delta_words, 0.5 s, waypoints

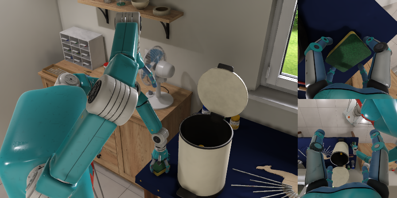R -68 532 856, 0 100 0, -15 0 99, 126, tips 0 -73 123, 72 0 123, 0 72 123, -72 0 123. L 27 1246 1188, -1 100 0, -77 -1 -63, 94, tips 0 55 123, 53 0 123, 0 -52 123, -52 0 123. Camera 2023, -2 56 83, 100 3 0

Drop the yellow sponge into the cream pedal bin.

R right 0 L down 4 tipaway 0 close 30t500486500i484500500m500516500r516500500
